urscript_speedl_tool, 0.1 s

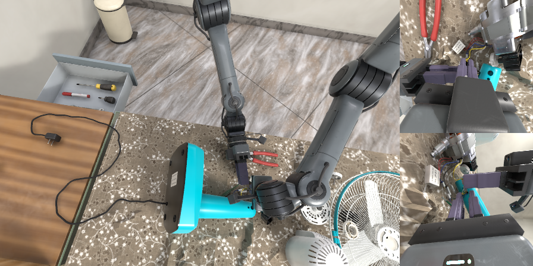R 198 664 121, 14 25 -96, -1 -97 -25, 16. L 231 660 92, 11 97 23, -2 23 -97, 6. Base. Camera 1476, 6 91 41, 100 -7 0

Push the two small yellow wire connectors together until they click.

speedl(in_tool([0.000, 0.000, 0.000, 0.00, 0.00, 0.00]), a=5) # right
rq_move(212) # right
speedl(in_tool([0.000, 0.000, 0.000, 0.00, 0.00, 0.00]), a=5) # left
rq_move(255) # left
set_base([0.000, 0.000, 0.00])
